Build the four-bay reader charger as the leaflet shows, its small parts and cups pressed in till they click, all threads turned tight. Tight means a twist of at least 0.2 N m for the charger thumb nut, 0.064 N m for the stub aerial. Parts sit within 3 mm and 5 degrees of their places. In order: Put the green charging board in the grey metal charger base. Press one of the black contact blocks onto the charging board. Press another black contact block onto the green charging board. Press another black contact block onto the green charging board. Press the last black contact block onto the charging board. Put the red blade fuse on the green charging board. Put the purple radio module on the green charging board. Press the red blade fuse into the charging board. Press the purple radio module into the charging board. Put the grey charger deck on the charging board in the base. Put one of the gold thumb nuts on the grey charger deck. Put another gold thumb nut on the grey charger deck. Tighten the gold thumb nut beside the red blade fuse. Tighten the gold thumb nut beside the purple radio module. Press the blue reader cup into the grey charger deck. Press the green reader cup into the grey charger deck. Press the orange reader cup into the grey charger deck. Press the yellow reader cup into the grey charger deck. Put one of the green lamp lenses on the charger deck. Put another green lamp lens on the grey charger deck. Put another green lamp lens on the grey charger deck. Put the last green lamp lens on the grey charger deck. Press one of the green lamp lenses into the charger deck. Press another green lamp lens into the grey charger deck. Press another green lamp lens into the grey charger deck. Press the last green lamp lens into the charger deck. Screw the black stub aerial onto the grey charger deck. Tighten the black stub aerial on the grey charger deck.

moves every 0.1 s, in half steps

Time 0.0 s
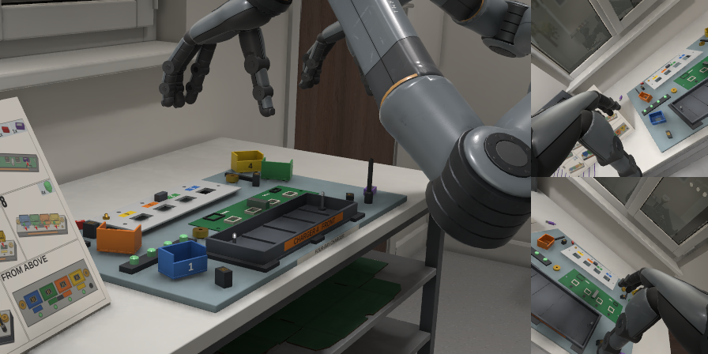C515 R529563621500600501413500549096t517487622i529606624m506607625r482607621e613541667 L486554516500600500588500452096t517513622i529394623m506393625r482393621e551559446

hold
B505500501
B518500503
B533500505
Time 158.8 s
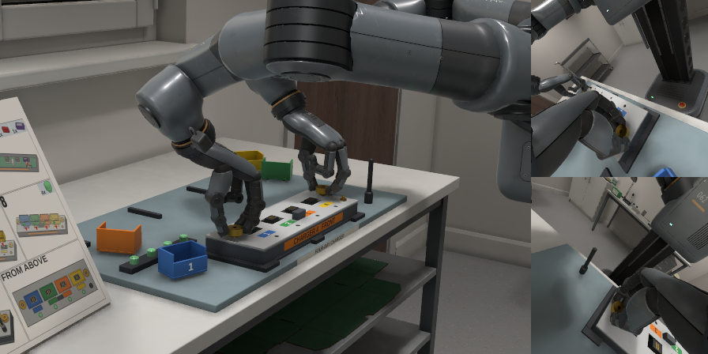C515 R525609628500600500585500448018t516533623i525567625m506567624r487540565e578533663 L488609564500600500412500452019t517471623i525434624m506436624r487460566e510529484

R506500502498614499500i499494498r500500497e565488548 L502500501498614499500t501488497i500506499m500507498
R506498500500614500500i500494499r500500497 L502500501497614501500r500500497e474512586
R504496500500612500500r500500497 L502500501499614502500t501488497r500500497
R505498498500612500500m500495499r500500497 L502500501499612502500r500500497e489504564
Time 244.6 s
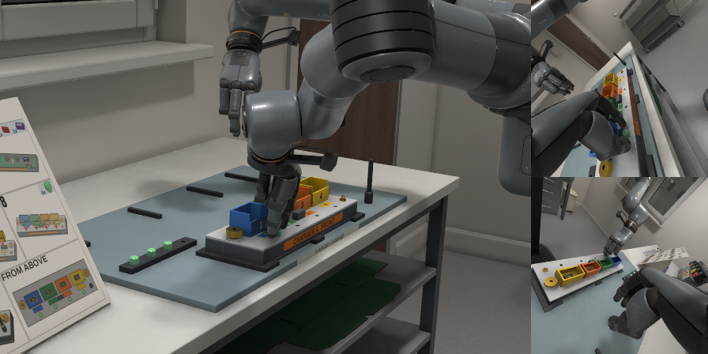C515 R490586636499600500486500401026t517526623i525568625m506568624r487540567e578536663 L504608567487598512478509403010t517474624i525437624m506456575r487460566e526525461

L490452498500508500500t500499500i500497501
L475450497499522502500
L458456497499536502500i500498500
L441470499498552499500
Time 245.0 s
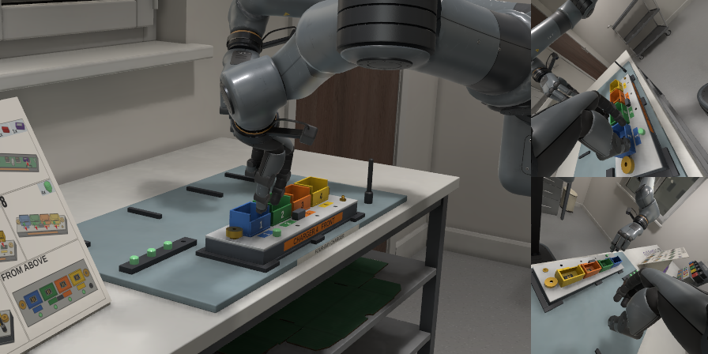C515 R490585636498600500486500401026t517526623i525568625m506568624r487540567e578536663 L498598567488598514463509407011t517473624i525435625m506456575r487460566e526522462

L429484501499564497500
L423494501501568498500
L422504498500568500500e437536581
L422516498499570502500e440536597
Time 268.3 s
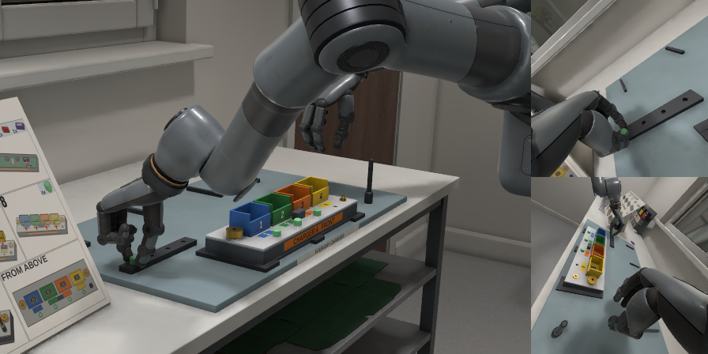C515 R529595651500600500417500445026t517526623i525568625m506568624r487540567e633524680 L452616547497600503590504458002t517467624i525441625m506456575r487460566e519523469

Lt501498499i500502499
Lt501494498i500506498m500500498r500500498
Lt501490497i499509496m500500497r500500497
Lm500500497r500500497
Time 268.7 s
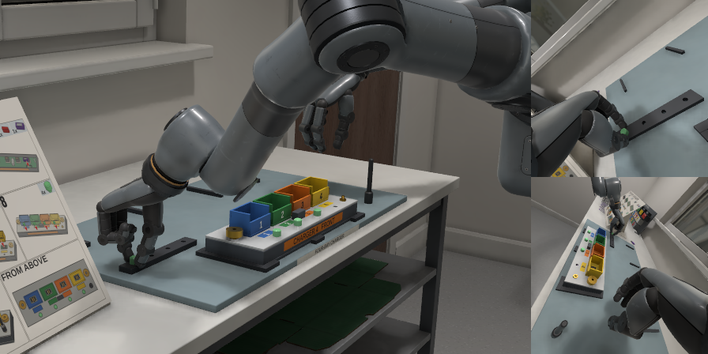C515 R529595651500600500417500445026t517526623i525568625m506568624r487540567e633524680 L452616547497600503590504458000t516466623i524442625m506456573r487460565e519523469

L500496500t501490497i499509497m500500497r500500497
L502486501t502491497m500500497r500500497
L505468504500502500500m500500497r500500497e508482496
L514448509500504500500e513476494
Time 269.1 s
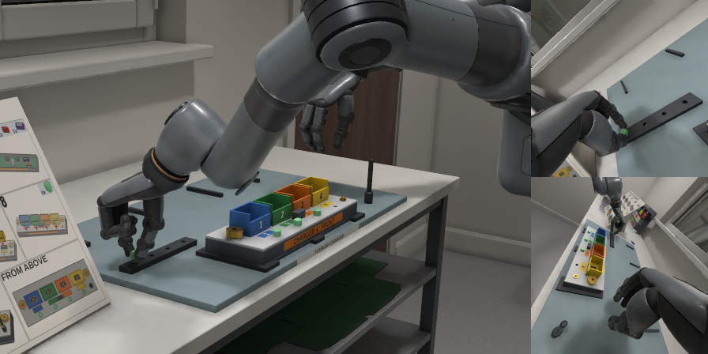C515 R529595651500600500417500445026t517526623i525568625m506568624r487540567e633524680 L453613547497600503590504457000t515465623i524442625m506456569r487460561e520521469

L529436524499510502500t503491498m500500497r500499497e519474488
L549432540500516500500
L567442555500520500500i499510496m500500497r500499498
L580458566498524499500
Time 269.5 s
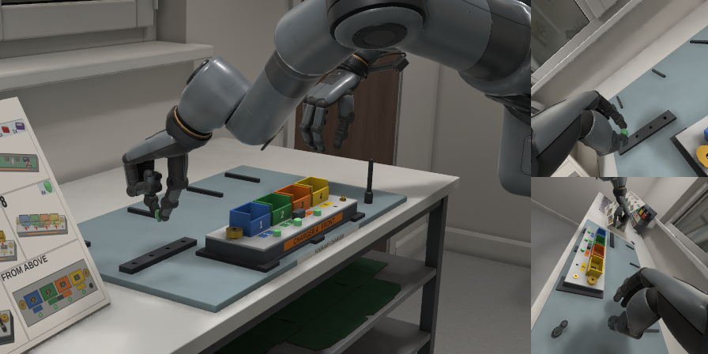C515 R529595651500600500417500445026t517526623i525568625m506568624r487540567e633524680 L463599555497600504585504448000t516465623i524442625m506456566r487458558e524517466

L587478571498526499500m500499498r500499499
L588492574500528500500e485490522
L587498571500528500500e481490529
L587500571501528498500e477492534
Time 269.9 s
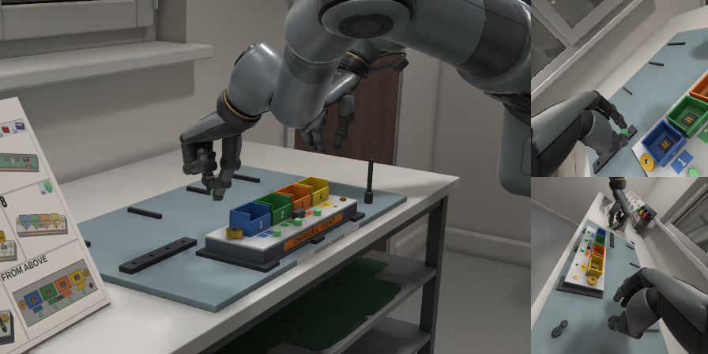C515 R529595651500600500417500445026t517526623i525568625m506568624r487540567e633524680 L482596571497600503573504431000t516465623i524443624m506455564r486458557e521515471

L587500571501526498500e473492543
L587500571500526500500
L587500571500526500500
L585502570501526498500
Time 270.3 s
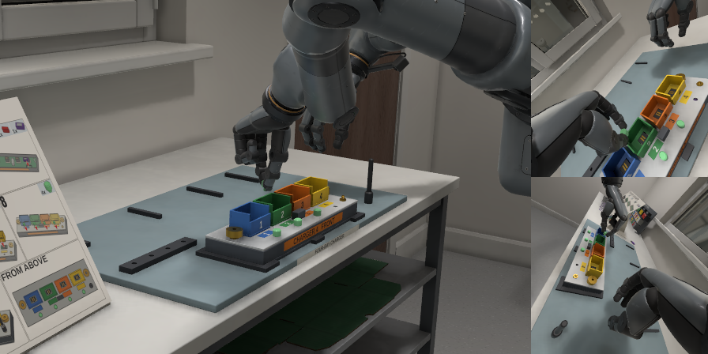C515 R529595651500600500417500445026t517526623i525568625m506568624r487540567e633524680 L501596587498600503558504418000t516465623i524443624m506455564r486458557e515513481

L587502571501528498500e472496569
L585506570500528500500e474496576
L580518566502524501500e473508577
L572532559502522501500
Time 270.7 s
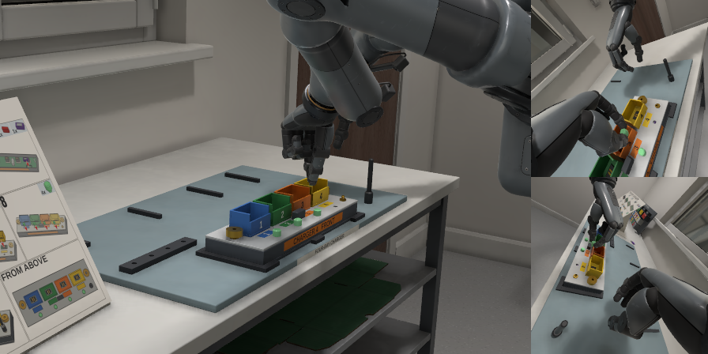C515 R529595651500600500417500445026t517526623i525568625m506568624r487540567e633524680 L520598603499600503540504408000t516465623i524443624m506455564r486458557e508513498

L554538544501518498500
L534540528501510498500
L516528515502506501500
L505514504
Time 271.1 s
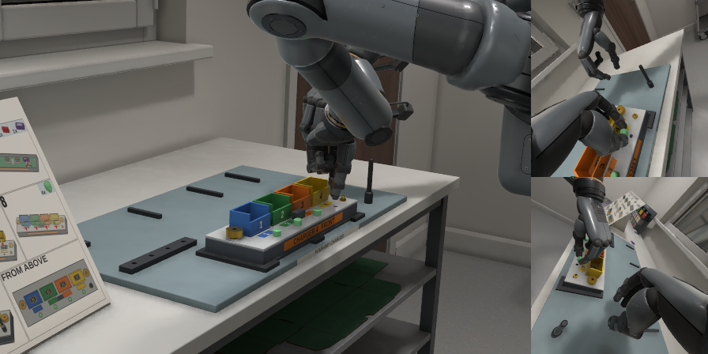C515 R529595651500600500417500445026t517526623i525568625m506568624r487540567e633524680 L528606610499600504531504405000t516465623i524443624m506455564r486458557e505520508

Lt504490497i499509497m500500499
hold
hold
L500502500
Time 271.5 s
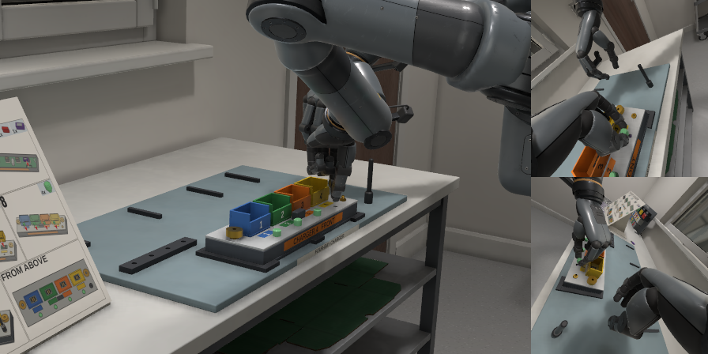C515 R529595651500600500417500445026t517526623i525568625m506568624r487540567e633524680 L528607610499600504531504405000t517465623i524442625m506455563r486458557e505521508

hold
hold
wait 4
L500502500
L501506498
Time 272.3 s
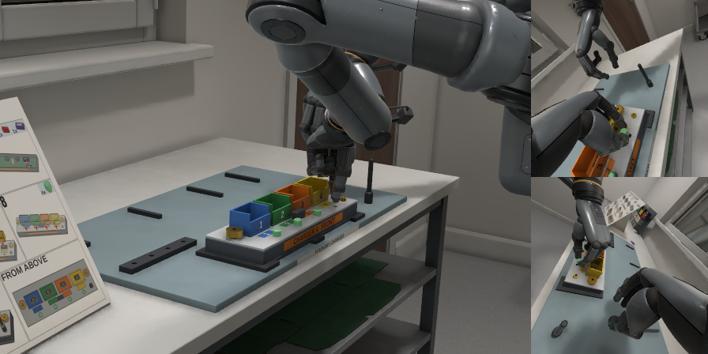C515 R529595651500600500417500445026t517526623i525568625m506568624r487540567e633524680 L528607610499600504531504405000t517465623i524442625m506455563r486458557e505521508

L501506498
L500506500
L500508500
L500510500
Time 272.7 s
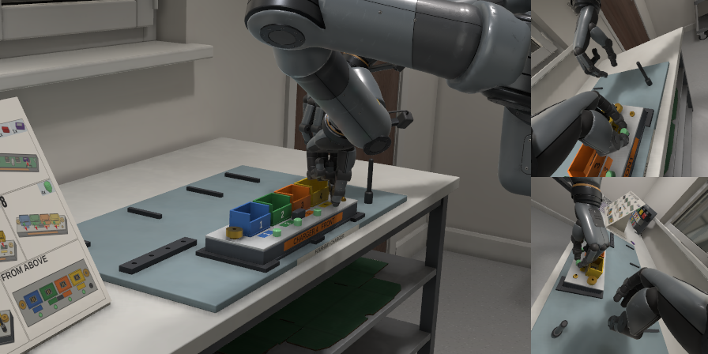C515 R529595651500600500417500445026t517526623i525568625m506568624r487540567e633524680 L528609610499600504531504405000t517465623i524442625m506455563r486458557e504522509

L500512500
L500512500
L500500500
hold
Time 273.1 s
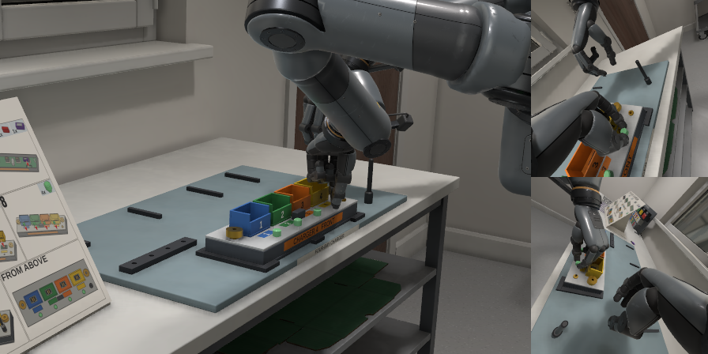C515 R529595651500600500417500445026t517526623i525568625m506568624r487540567e633524680 L528610610499600504531504405000t517465623i524442625m506455563r486458557e504523509

hold
hold
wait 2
Lt502491497
Lt501496499i500505499
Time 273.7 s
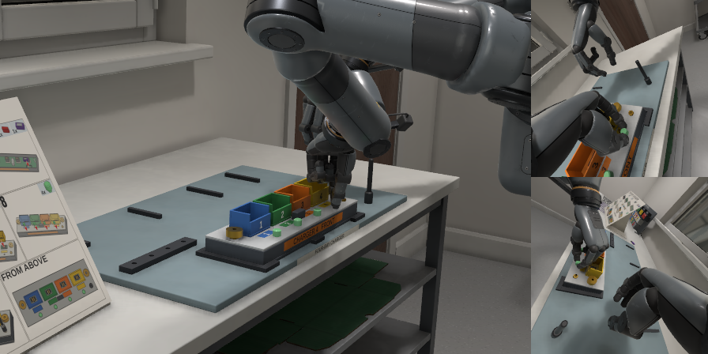C515 R529595651500600500417500445026t517526623i525568625m506568624r487540567e633524680 L528610610499600504531504405000t517465623i524442625m506455563r486458557e504524509

Lt500501500i500499500
hold
Lt500502500i500498500
Lt500502500i500498500
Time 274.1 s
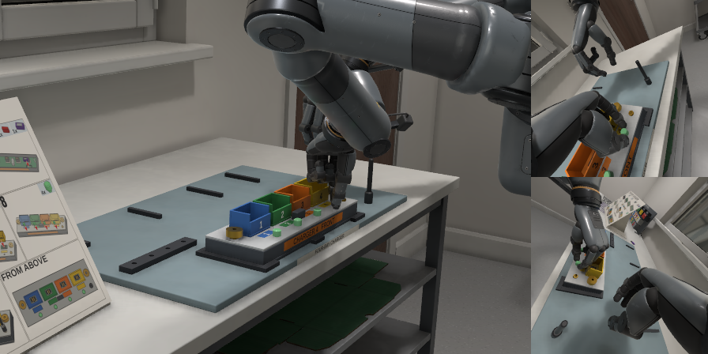C515 R529595651500600500417500445026t517526623i525568625m506568624r487540567e633524680 L528610610499600504531504405003t517467623i525440625m506455563r486458557e504524509

Lt500503500i500497500
Lt500503500
Lt500503500
Lt500503500
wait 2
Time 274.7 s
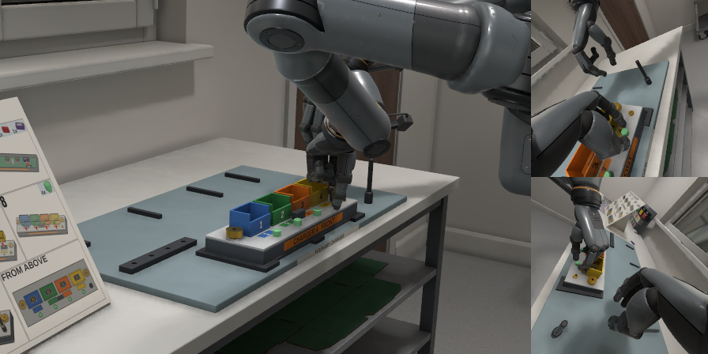C515 R529595651500600500417500445026t517526623i525568625m506568624r487540567e633524680 L528610610499600504531504405008t517471623i525437625m506455563r486458557e504524509

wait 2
Lt501500501
L501496498
L501490498
L500482500m500501503r500501503
L500474500t499499500m500500506r500501505
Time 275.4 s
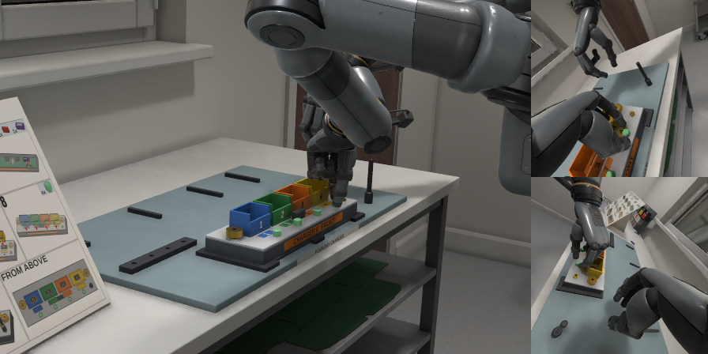C515 R529595651500600500417500445026t517526623i525568625m506568624r487540567e633524680 L528608610499600504531504405008t518471624i525437625m506455564r487458558e504522508

L500478500m500500506r500501505
L500490500t499500500m500500506r500501505
Lm500500505r500501505
Lm500501504
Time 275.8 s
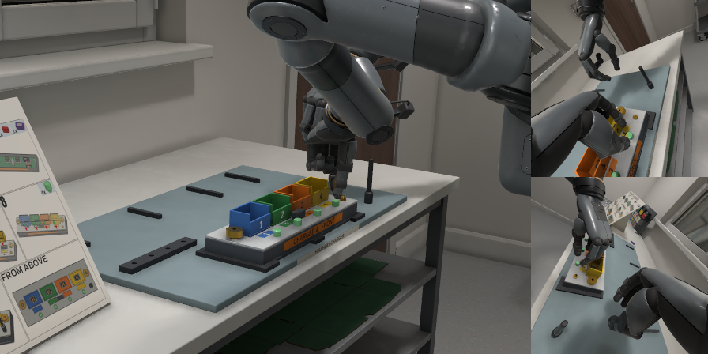C515 R529595651500600500417500445026t517526623i525568625m506568624r487540567e633524680 L528605610499600504531504405007t517470624i525437625m506456572r487460565e505520507

Lm500500503
L500500500
Lm500500501
Lt506498500i501494501m500500502
Lt530485496i502475501m500499517r500501509
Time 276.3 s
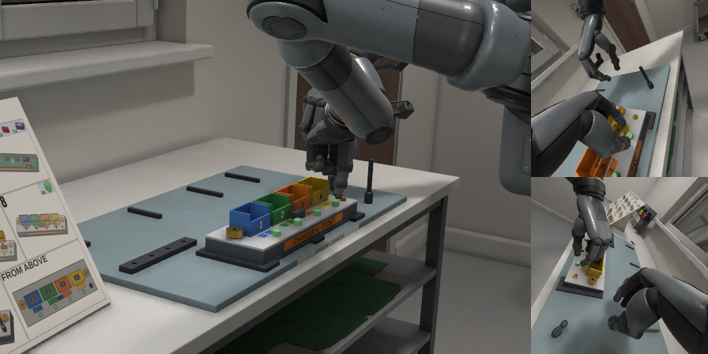C515 R529595651500600500417500445026t517526623i525568625m506568624r487540567e633524680 L528605610499600504531504405008t521469624i525433626m506456577r487460567e505520508

Lt547467483i506445490m500466546r500489536
Lt543451467i506438478m500414538r496445551
L495498502500498500500t516446458i506442471m500398504r492404524
Lt490457467i503475481m500427479r492411491
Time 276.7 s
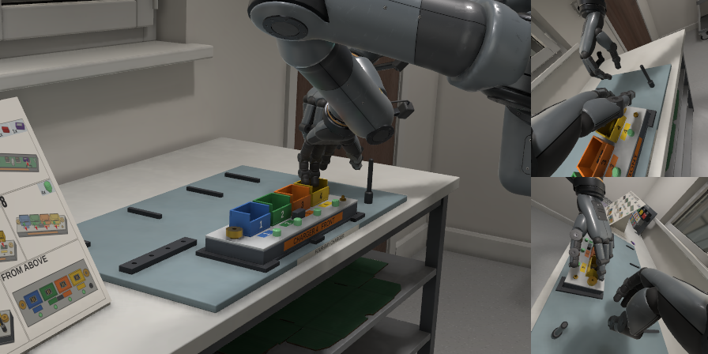C515 R529595650500600500417500444026t517526623i525568625m506568624r487540567e633524680 L529605607500600504533503406019t571412585i533364603m506390627r483402622e505520507

Lt489479484i501492493m500459484r496455484
R500504511 L492496527t493494497i500503504m500476488r497468484
R501508515 L489494534502508501500t499509507i497526520m500499498r498482491
Lt493522512i494557528m500545493r502519499
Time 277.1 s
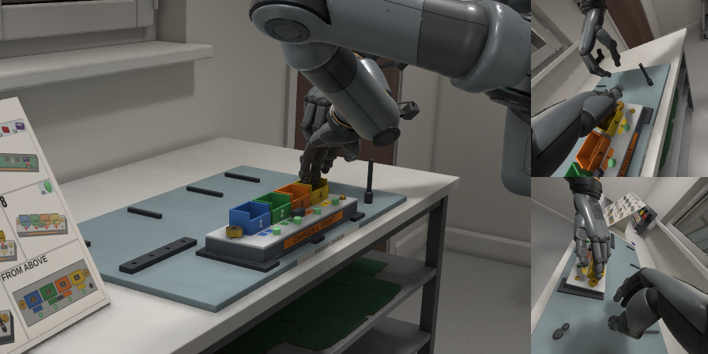C515 R530594650500600501417500444026t517526623i525568625m506568624r487540567e633524680 L529605607500600504535503406005t560404581i531377614m506388627r483399622e505520506

Lt482535510i492576518m500567467r505556476
Lt469543500i494561504m500558451r504558454
R499498497 L500502496t471535494m500526458r502537450
R495496490 L498496489t483519495i499514497r500509470
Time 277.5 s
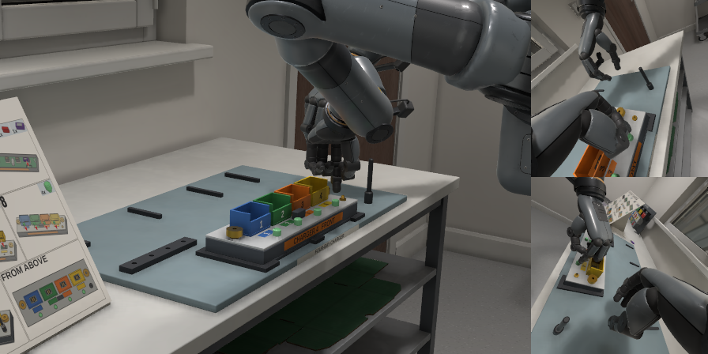C515 R530595652500600500417500445026t517526623i525568625m506568624r487540567e634524680 L529605610500600504531504405000t529451585i524447625m506455578r487460573e505520509

R494498493 L496498492500500500500t492506496i500505499
Lt498503498r500500497
L501498503500502500500t498502499i500502499
R502500501 L502490501502506501500t499501499i500503499
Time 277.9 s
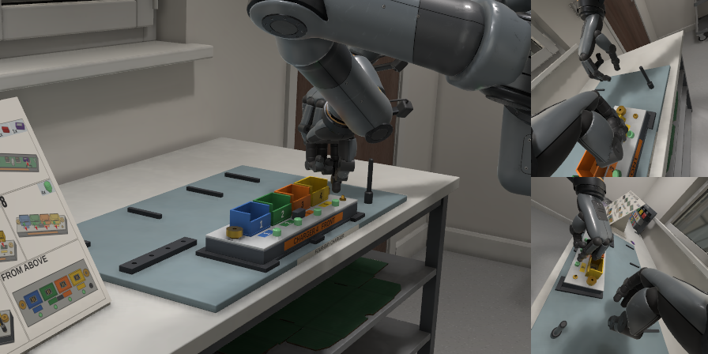C515 R529595651500600500417500445026t517526623i525568625m506568624r487540567e632524680 L528604610500600504530504405000t525456582i524450625m506456575r487460567e505519507

L501486498506516500500t499500498i500503499
R502498501 L498490499513528500500
R502500501 L496496499517542500500
L495500496522554498500
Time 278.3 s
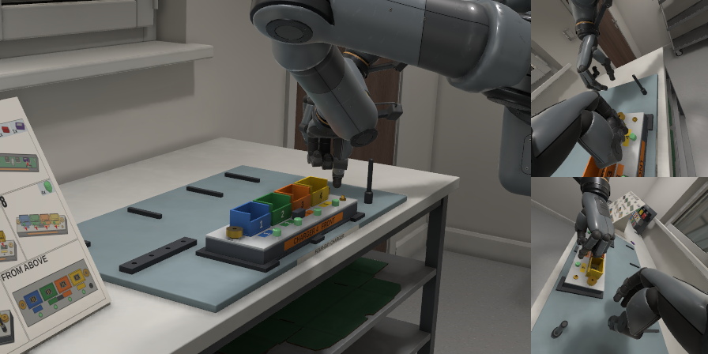C515 R529595651500600500417500445026t517526623i525568625m506568624r487540567e633524680 L528603610502599514505513401000t524456581i524452624m506456575r487460567e506520501

L493500495526558495500
L493500495524560492500
L493504497520554493500
L494510500516542491500e495498524
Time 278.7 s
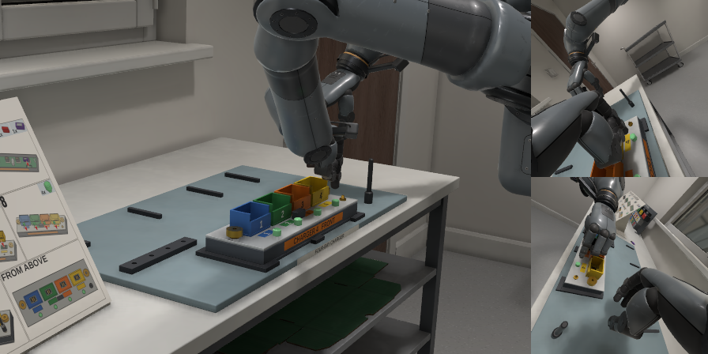C515 R529595651500600500417500445026t517526623i525568625m506568624r487540567e633524680 L527603609515595526466530411000t524456581i524452624m506456575r487460567e506518500

L496512500509528493500e493512523
L499514497504514495500e495510513
L501510498e497506507
L500504500500502500500e499504504
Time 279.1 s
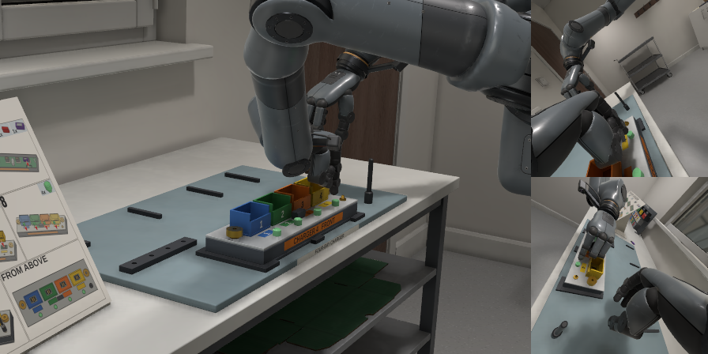C515 R529595651500600500417500445026t517526623i525568625m506568624r487540567e633524680 L527606609520594528459534415000t524456581i524452624m506456575r487460567e505520503

Le499504502
hold
hold
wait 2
L501504503
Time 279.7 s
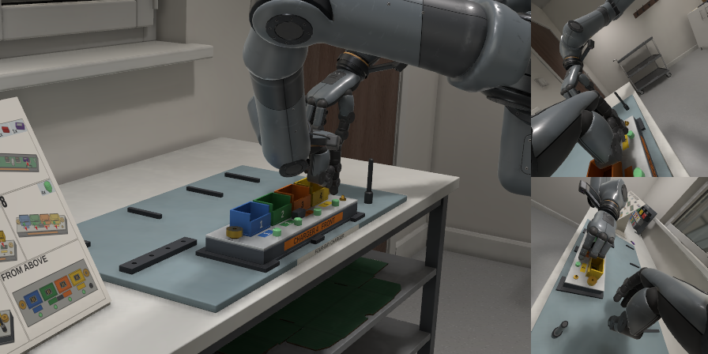C515 R529595651500600500417500445026t517526623i525568625m506568624r487540567e633524680 L527606609520594527458534416000t524456581i524452624m506456575r487460567e505521503

L502508505501498498500
L501508503
L500506500
L500506500
